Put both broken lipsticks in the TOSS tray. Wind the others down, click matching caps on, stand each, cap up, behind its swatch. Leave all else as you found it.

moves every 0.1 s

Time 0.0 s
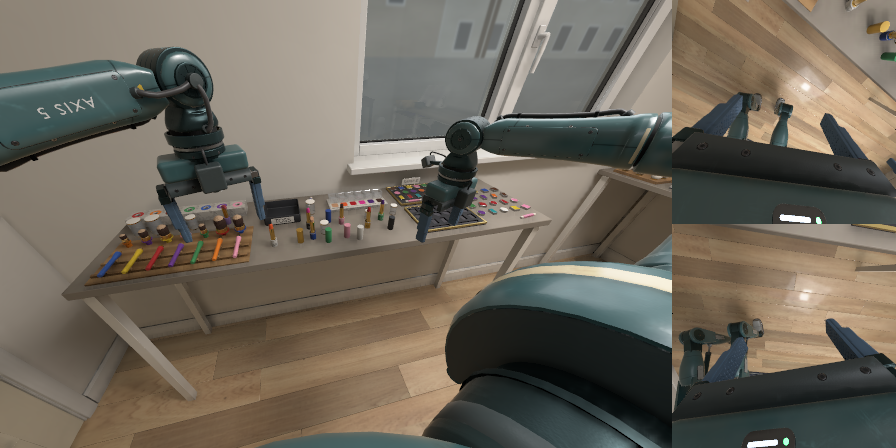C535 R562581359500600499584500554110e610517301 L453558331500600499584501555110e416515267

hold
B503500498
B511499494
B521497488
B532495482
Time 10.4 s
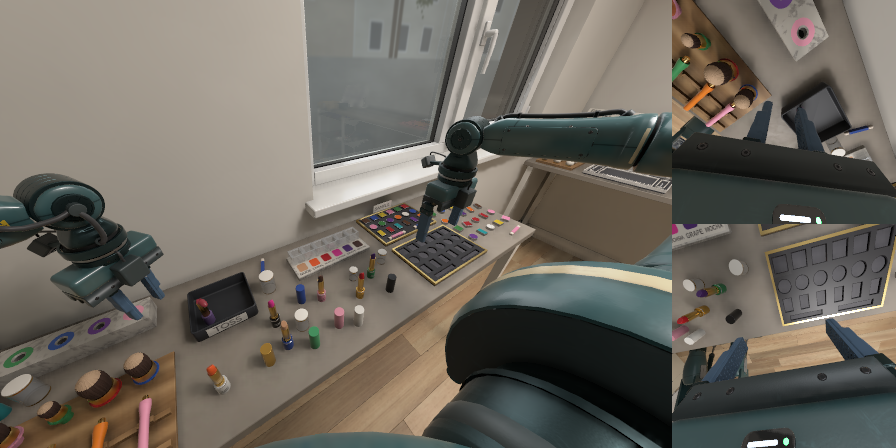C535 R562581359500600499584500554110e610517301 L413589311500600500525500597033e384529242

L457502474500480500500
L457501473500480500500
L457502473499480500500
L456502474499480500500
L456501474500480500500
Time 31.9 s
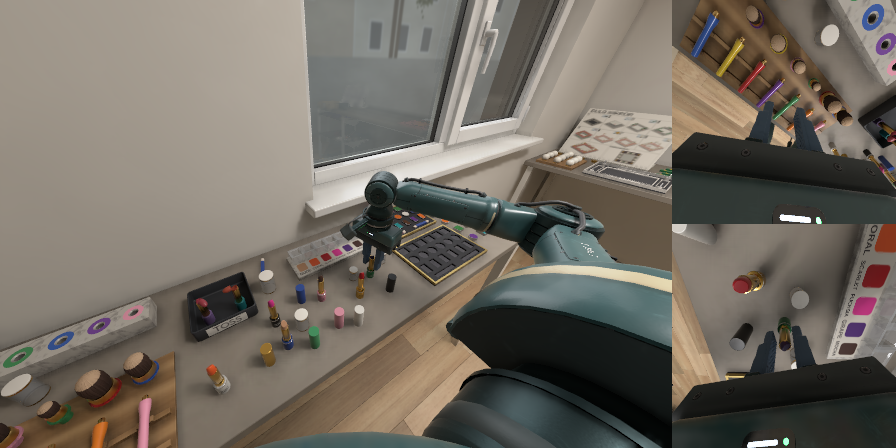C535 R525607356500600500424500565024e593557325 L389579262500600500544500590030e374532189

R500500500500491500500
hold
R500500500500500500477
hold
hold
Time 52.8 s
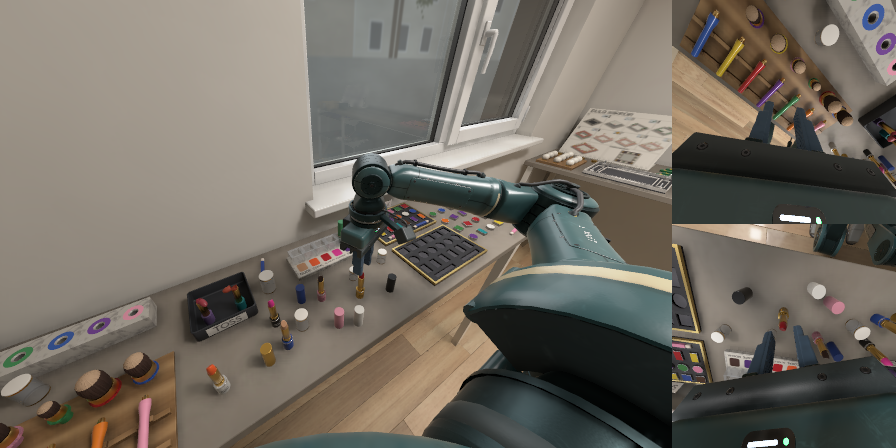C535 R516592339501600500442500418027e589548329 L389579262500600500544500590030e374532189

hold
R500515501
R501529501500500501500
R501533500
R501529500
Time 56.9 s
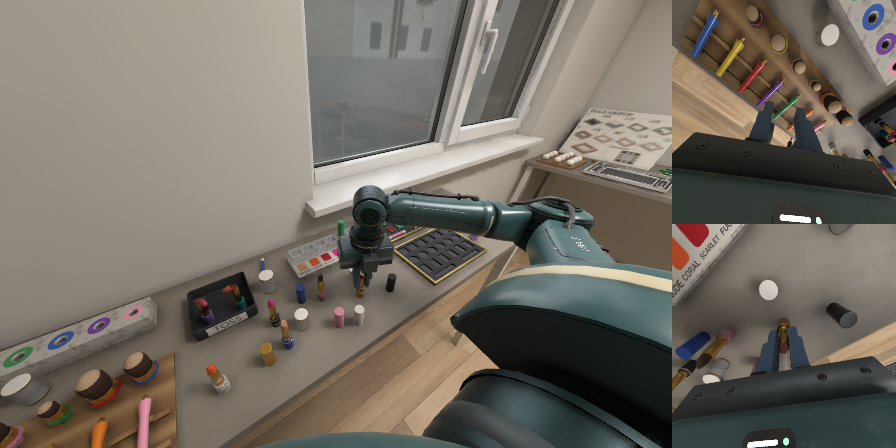C535 R516607340500600500599500515014e591555327 L389579262500600500544500590030e374532189

R500500500500485500500
R500499500500469500500
R500499500500456500500
R500500500501451500500e501495500
R500501501501450499500
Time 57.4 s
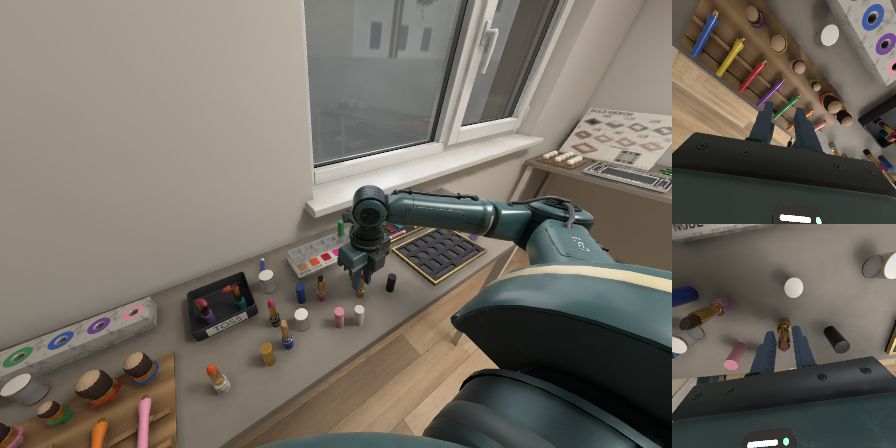C535 R517607340500600500574500568024e591554327 L389579262500600500544500590030e374531189

R500500500500450499500
R500500500500450499500
R500500500500449500500
R500501500500449500500
R500501500500450499500
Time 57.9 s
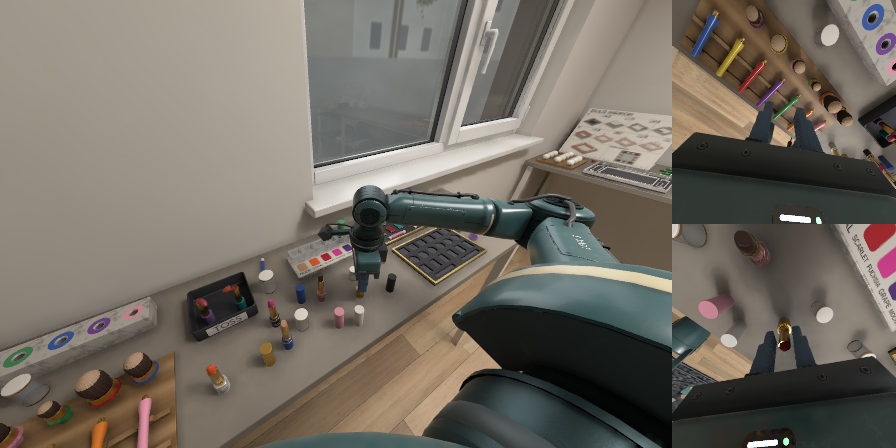C535 R516607340500600500498500600024e591554327 L389579262500600500544500590030e374531189

R500500500501450499500
R500500500500450500500
R500500500500453500500e501496500
R500500500500471500500
R500500500500489500500
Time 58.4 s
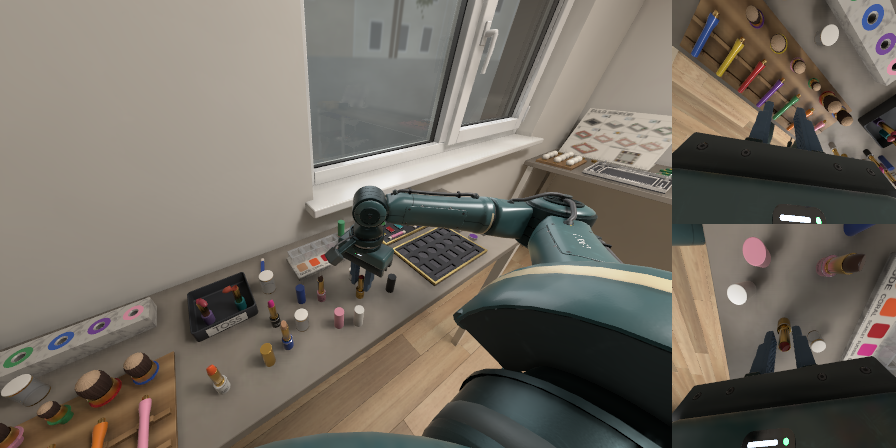C535 R516607340500600500420500560024e591553327 L389580262500600500544500590030e374532189

hold
R500500500500500500477
hold
hold
hold
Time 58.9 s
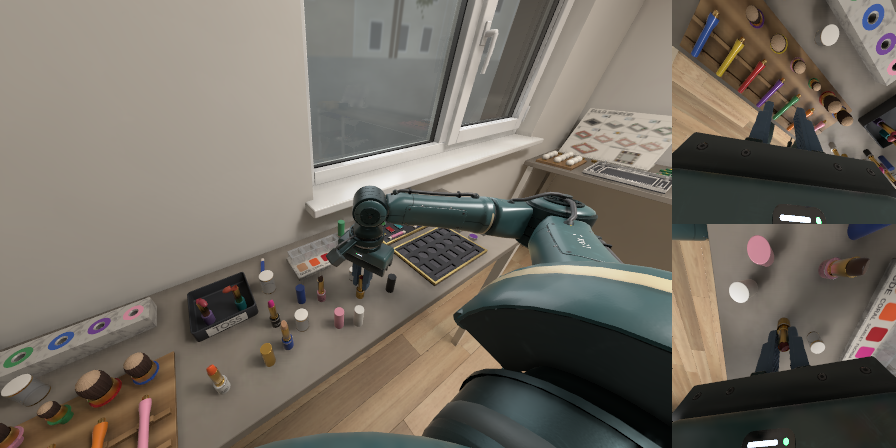C535 R517607340500600500419500559014e591553327 L389580262500600500544500590030e374532189

R500501500500501500500
R500504500500506500500
R500507500500514500500
R500508500500529500500
R500508500500543500500
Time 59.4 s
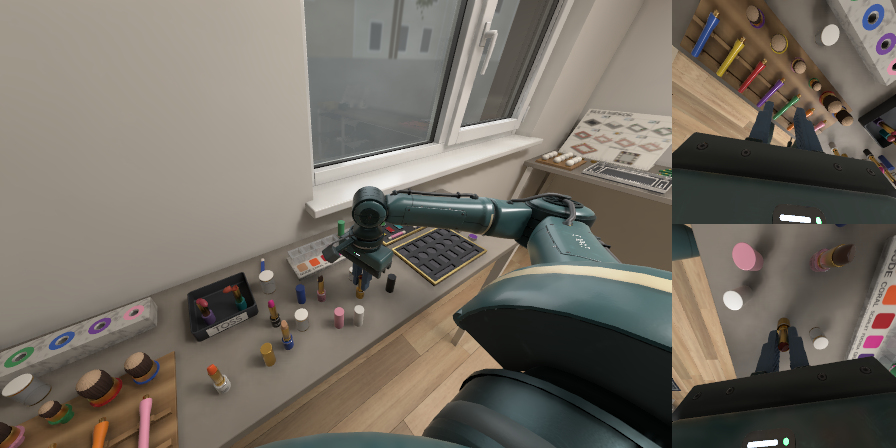C535 R516608340500600500429500570014e591554327 L389580262500600500544500590030e374532189

R500508500500550501500
R500508500500552501500
R500508500500552501500
R500508500499552501500e499500500
R500508500499552501500
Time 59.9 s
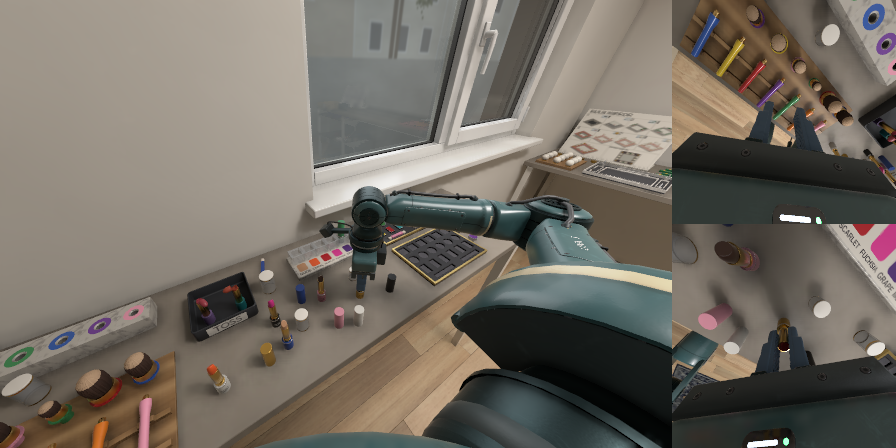C535 R516608340500600500522500598014e590554327 L389580262500600500544500590030e374532189

R500508500500552501500
R500508500500552500500
R501508500500552500500
R501508499500552501500
R501508499500552501500
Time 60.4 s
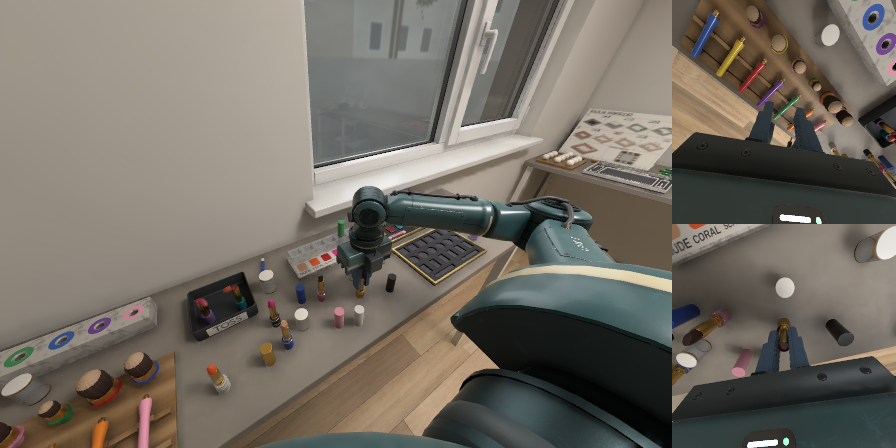C535 R516607340500600501593500538014e591555327 L389580262500600500544500590030e374532189

R500508499499551500500
R500508500499551500500
R500508499499552501500e502500499
R500508499500552501500
R500508499500552501500
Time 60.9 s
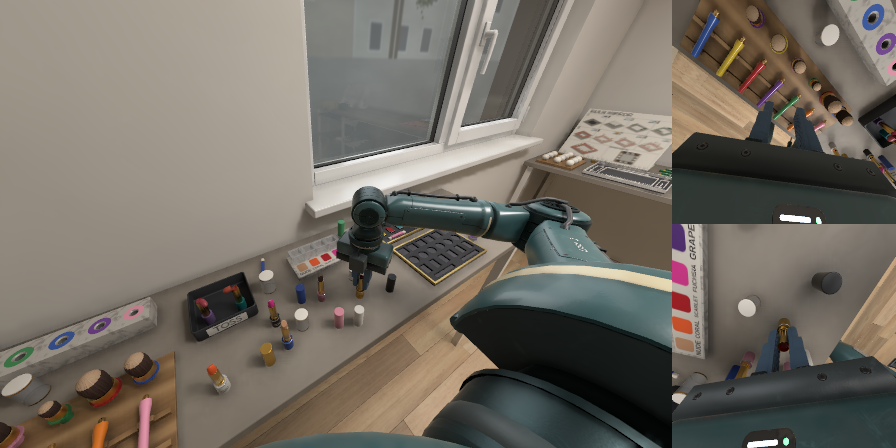C535 R516608340500600500589500455014e590556327 L389580262500600500544500590030e374532189

R500508499499552501500
R500508499499552501500
R500507499499549501500
R500507499500531501500
R499507499500512501500
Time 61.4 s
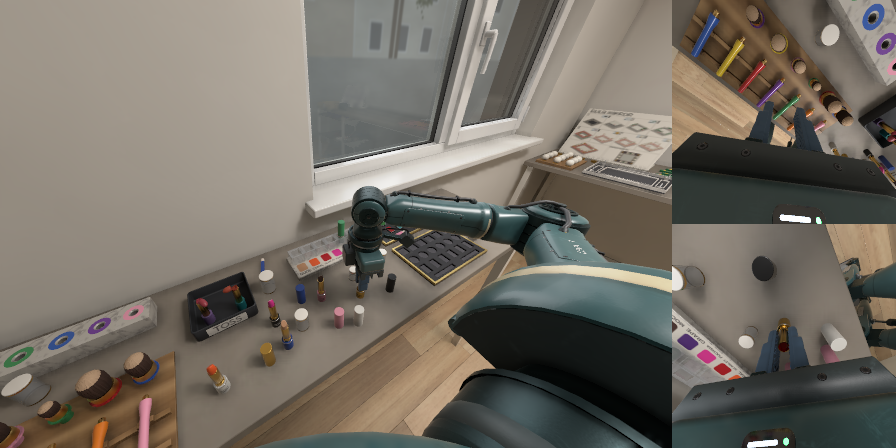C535 R517608340500600500518500402014e590557327 L389580262500600500544500590030e374532189

hold
hold
R500504500
R500501500
hold
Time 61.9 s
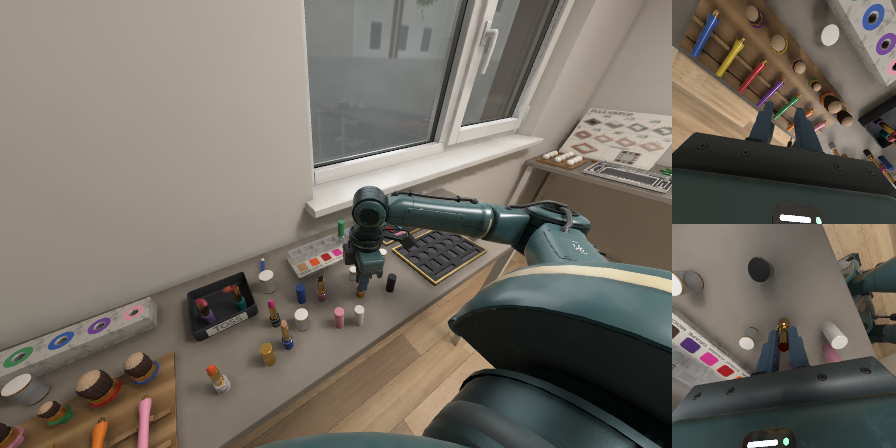C535 R517608340500600500515500401014e590557326 L389579262500600500544500590030e374532189

R500500500500500500512
hold
R499499500
hold
hold
hold
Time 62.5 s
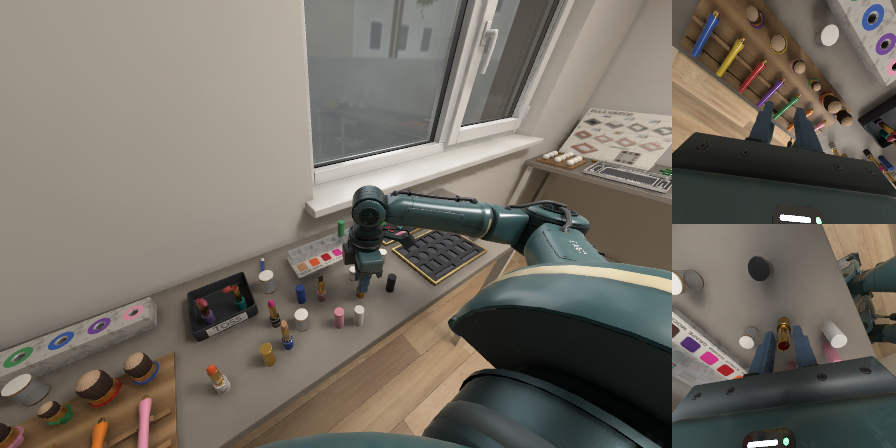C535 R516607340500600500515500401026e590557327 L389579262500600500544500590030e374532189

R501485500
R500469499500499500500
R494461494500494500500e491489508
R486463488500489500509
R475476480500487500500
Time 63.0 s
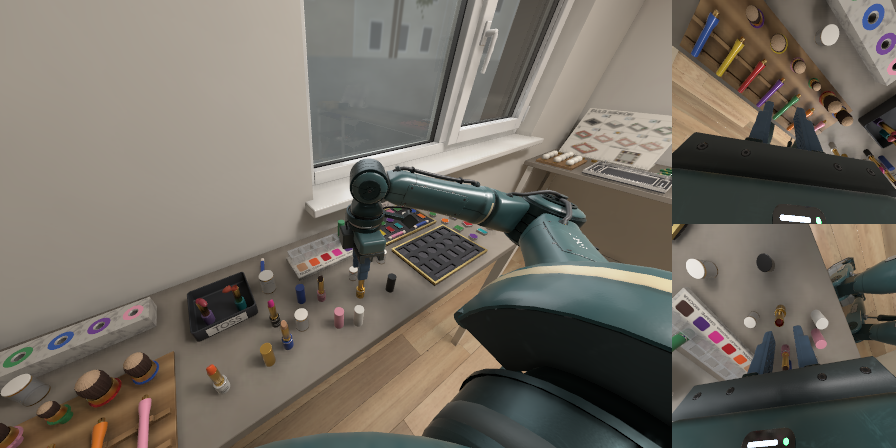C535 R515594338500600500521500402027e587553330 L389579262500600500544500590030e374532189

R467491473500487500500
R462500470500486500500e459501518
R462502469500486500500e459490517
R462502469500487500500e456489515
R462502469500487500500e453491512
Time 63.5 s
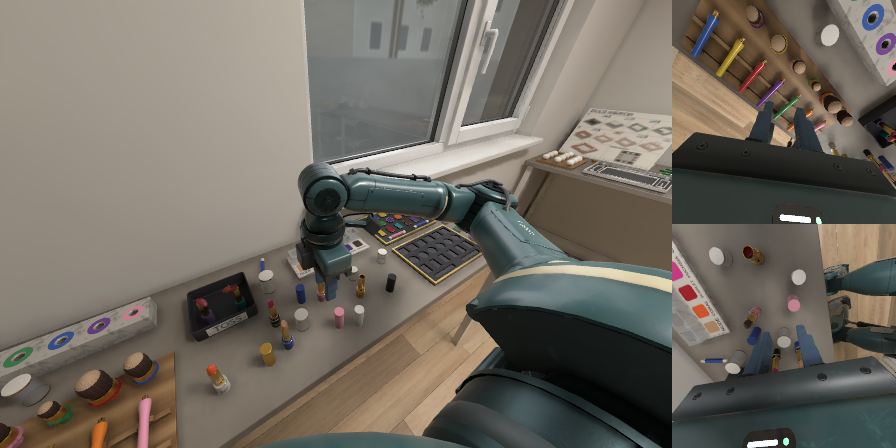C535 R496590323500600500545500411035e565552339 L389579262500600500544500590030e374532189

R462502470500487500500e452493509
R462502469500487500500e449498505
R462504470499487500500e450502501
R464506471499486501500
R473514478500486501500
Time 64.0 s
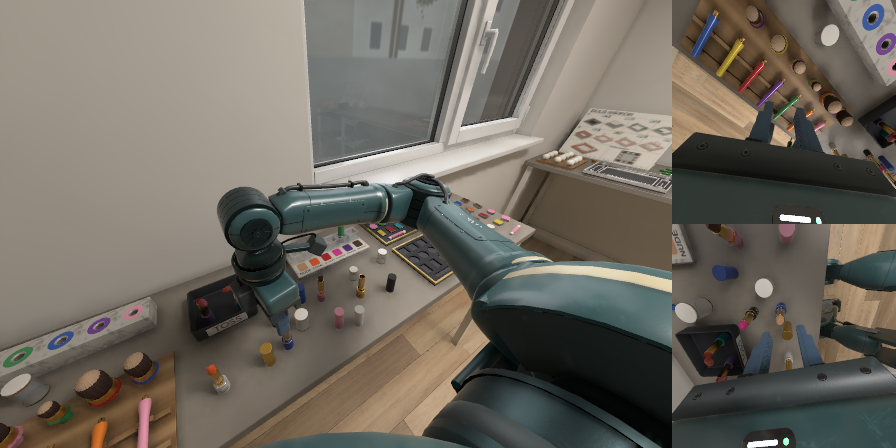C535 R476592307501600500566500425035e538551341 L389579262500600500544500590030e374532189

R484520487500488500500
R493515494500493500500
hold
R500501500
hold
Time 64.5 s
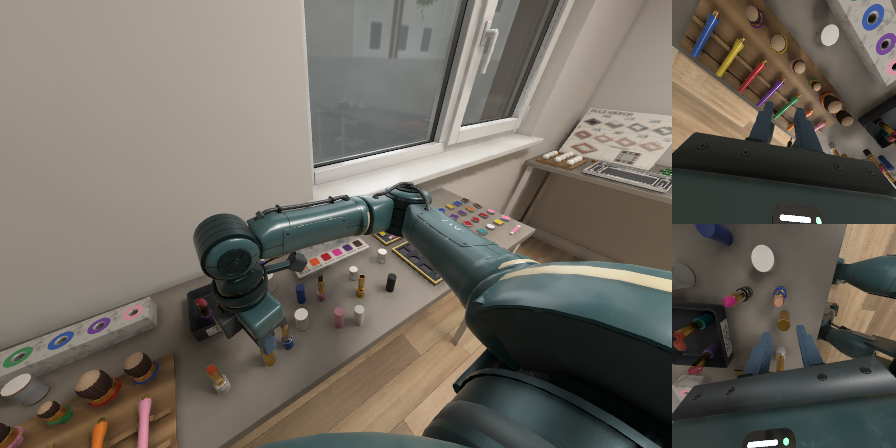C535 R469598302500600500576500435035e533554340 L389579262500600500544500590030e374531189

hold
hold
R500514500
R500527501
R500531501
R500527500
